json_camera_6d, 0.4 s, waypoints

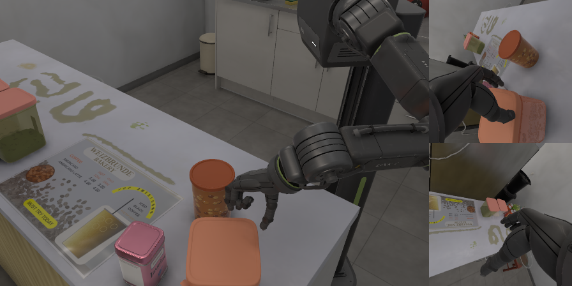R -74 -458 838, 0 80 60, -100 6 -7, 81, tips 13 -10 103, 18 89 104, 3 90 105, -11 90 102, -24 88 86. L 64 130 646, -16 89 42, 71 40 -58, 54, tips 13 -8 104, 20 -70 105, 5 -78 105, -9 -34 56, -18 -33 50. Camera 1652, 0 -80 -59
{"right": {"position": [-0.074, -0.458, 0.838], "rotation": [0.090, 0.593, -0.800, -0.996, 0.056, -0.071], "gripper": 0.081, "thumb": [0.013, -0.010, 0.103], "index": [0.018, 0.089, 0.104], "middle": [0.003, 0.090, 0.105], "ring": [-0.011, 0.090, 0.102], "little": [-0.024, 0.088, 0.086]}, "left": {"position": [0.064, 0.130, 0.646], "rotation": [0.683, -0.204, 0.702, 0.713, 0.397, -0.578], "gripper": 0.054, "thumb": [0.013, -0.008, 0.104], "index": [0.020, -0.070, 0.105], "middle": [0.005, -0.078, 0.105], "ring": [-0.009, -0.034, 0.056], "little": [-0.018, -0.033, 0.050]}}

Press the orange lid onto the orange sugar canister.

{"right": {"position": [-0.076, -0.457, 0.838], "rotation": [0.090, 0.593, -0.800, -0.996, 0.055, -0.071], "gripper": 0.081, "thumb": [0.013, -0.010, 0.103], "index": [0.018, 0.089, 0.104], "middle": [0.003, 0.090, 0.105], "ring": [-0.011, 0.090, 0.102], "little": [-0.024, 0.088, 0.086]}, "left": {"position": [0.035, 0.144, 0.617], "rotation": [0.498, -0.431, 0.753, 0.866, 0.290, -0.407], "gripper": 0.045, "thumb": [0.012, -0.011, 0.104], "index": [0.020, -0.068, 0.105], "middle": [0.005, -0.072, 0.105], "ring": [-0.009, -0.034, 0.056], "little": [-0.018, -0.033, 0.050]}}
